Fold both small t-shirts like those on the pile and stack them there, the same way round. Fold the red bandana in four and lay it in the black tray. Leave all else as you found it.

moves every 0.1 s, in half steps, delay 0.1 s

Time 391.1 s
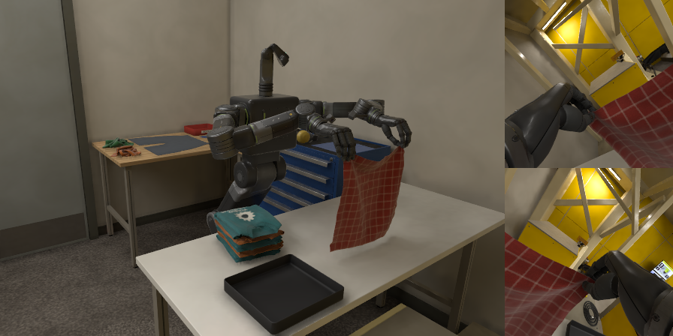C517 R578573540532584456549446432000t515543623i521555625m504550626r488547622l472549609e475567562 L636572582532584456450554568000t515455622i521445626m504446624r487449622l473448609e642554692

R509504483504500502500 L513496486505500504500
R506506487505500504500 L508498491505500504500
R503512494506500503500 L505504497507500505500e499490494
R499516498507500505500 L500510504507500505500
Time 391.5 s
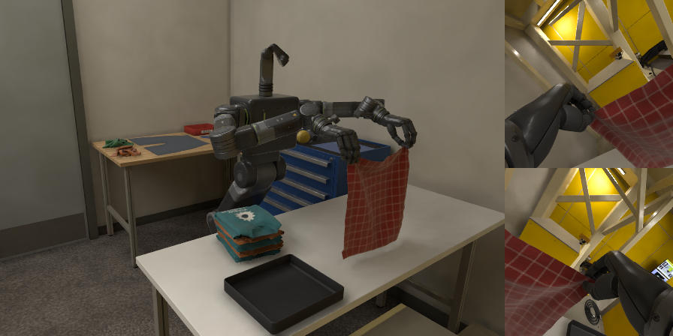C517 R579574537529586459551450430000t515543623i521555625m504550626r488547622l472549609e477566562 L638572580529587460449550570000t515455622i521445626m504446624r487449622l473448609e641553690

R493524504507500505500 L497518511507500505500
R489528509507500505500 L493522516507500505500
R485526513505500504500 L489520520
R481520520505500504500 L483516526504500502500
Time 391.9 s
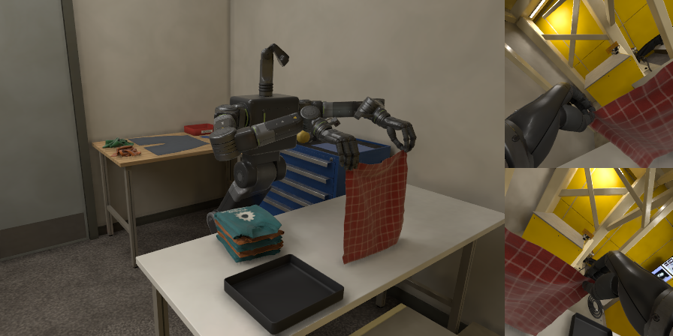C517 R578580539527589464552455428000t515543623i521555625m504550626r488547622l472549609e476568563 L637576583526590464448545573000t515455622i521445626m504446624r487449622l473448609e642553691

R478514526504500502500 L478514531504500502500
R477514532504500502500 L475514533505500504500
R475514533504500502500e484500500 L475514533505500504500
R475514533505500504500 L477516532
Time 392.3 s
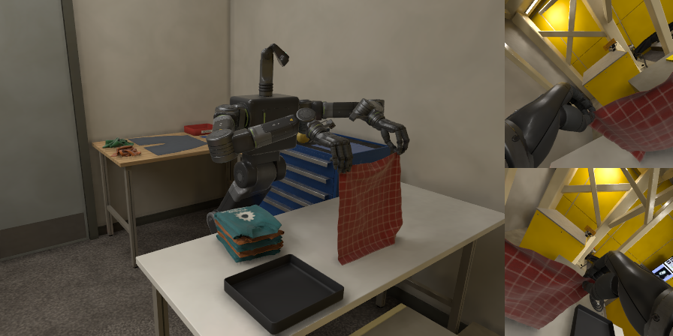C517 R574584544525591466553458427000t515543623i521555625m504550626r488547622l472549609e473570563 L633580589524591466446541574000t515455622i521445626m504446624r487449622l473448609e643555695

R476516530505500504500 L478520531504500502500
R480520530505500504500 L479522528506500503500e503500512
R481524527506500503500 L481524527507500505500
R481524527506500503500 L480524525507500505500
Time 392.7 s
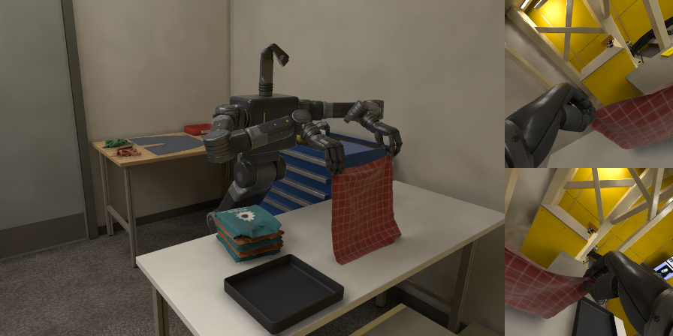C517 R570588550522592469554462425000t515543623i521555625m504550626r488547622l472549609e470570563 L629584594522593469446538575000t515455622i521445626m504446624r487449622l473448609e643555697

R478526526507500505500 L478528526507500505500
R480526525506500506500 L478528526506500503500
R481526527505500504500 L480528525505500504500
R481528527505500504500 L483528526505500504500
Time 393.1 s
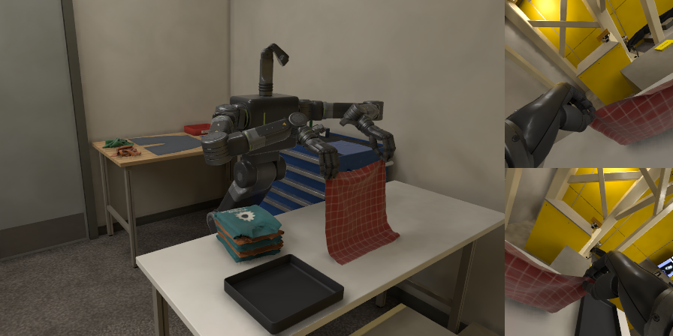C517 R566593555520594473555466424000t515543623i521555625m504550626r488547622l472549609e468573563 L625590599519594473445533576000t515455622i521445626m504446624r487449622l473448609e643557699

R480528525506500503500 L483528526505500504500
R482528524507500505500 L481528527506500503500
R482528524507500505500 L480526525507500505500
R482528524505500504500 L480526525507500505500
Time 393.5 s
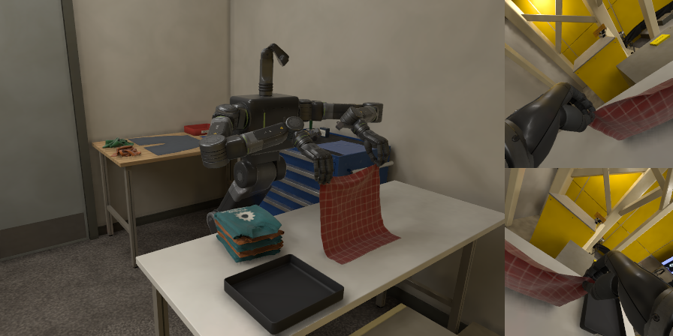C517 R562599560517596477556472422000t515543623i521555625m504550626r488547622l472549609e466575564 L621596605517596477444528578000t515455622i521445626m504446624r487449622l473448609e644559701

R480528525505500504500 L482530524505500504500e501506509
R482528524505500504500 L482530524505500504500e501506509
R483528523506500503500 L482528524506500503500e501506506
R483530523507500505500e491508501 L482528524506500503500e500508504
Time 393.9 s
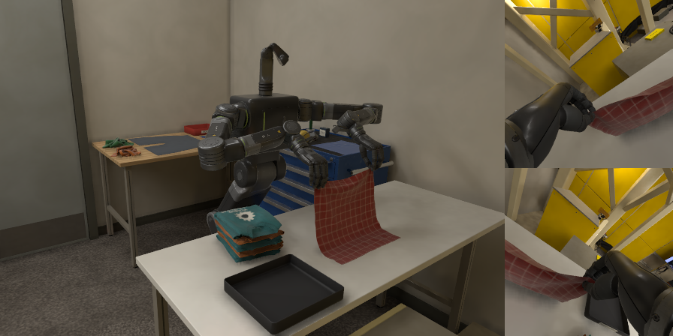C517 R559606565514597480557476421000t515543623i521555625m504550626r488547622l472549609e465578565 L618602609514597481443523579000t515455622i521445626m504446624r487449622l473448609e644561703

R482528524507500505500e494506501 L481528523506500503500
R482526522505500504500 L482528522505500504500
R484528521505500504500 L484528521505500504500
R484526521505500504500 L485526522505500504500
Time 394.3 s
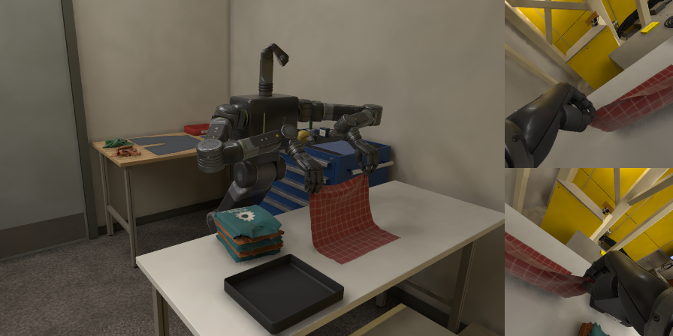C517 R555612569511598484558481421000t515543623i521555626m504550626r488547622l472549609e463580565 L614609614511598484442519579000t515455622i521445626m504446624r487449622l473448609e644563704

R484526521505500504500 L485526522506500503500
R484526521505500504500 L484526521506500503500
R486526520506500503500 L485526518505500504500
R486526520506500503500 L485526518505500504500
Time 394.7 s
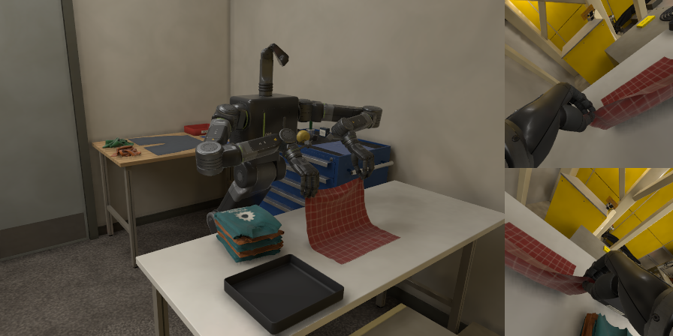C517 R552617573509599488558485420000t515543623i521555626m504550626r488547622l472549609e462582566 L612614618509599488442514580000t515455622i521445626m504446624r487449622l473448609e644565705

R487526517 L488526519504500502500
R487526517504500502500 L488524519504500502500
R488524516505500504500 L487524517505500504500
R488522516505500504500 L487522514
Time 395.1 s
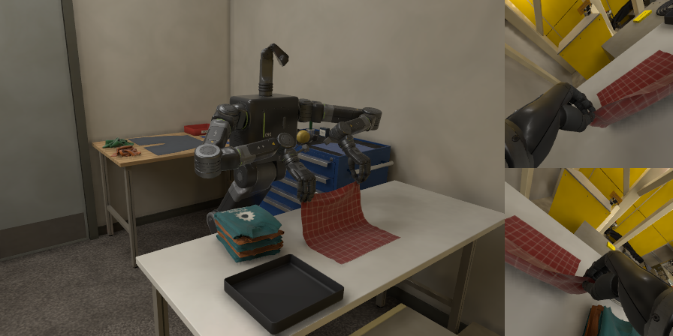C517 R550623576507599491558489419000t515543623i521555626m504550626r488547622l472549609e461585567 L609620621506599491442511580000t515455622i521445626m504446624r487449622l473448609e644568706

R490522515504500502500 L487522514504500502500
R489520513504500502500 L490522515504500502500
R489518513504500502500e496502500 L490520515504500502500e498502501
R489518513504500502500 L489518513504500502500
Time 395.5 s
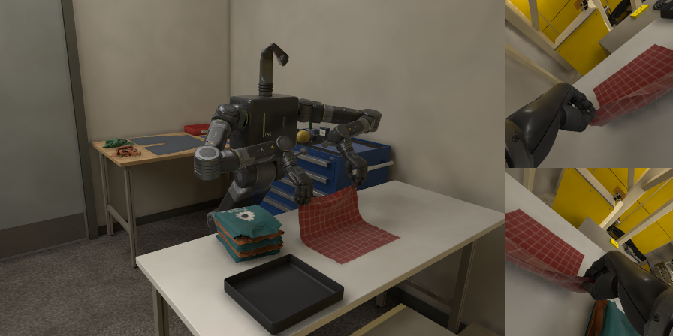C517 R548627579504600494558492419000t515543623i521555626m504550626r488547622l472549609e460587568 L607625624504600494441508581000t515455622i521445626m504446624r487449622l473448609e643570706

R493516511504500502500 L490516510504500502500
R492516509 L492514509
R494510506 L494510506
L498502504
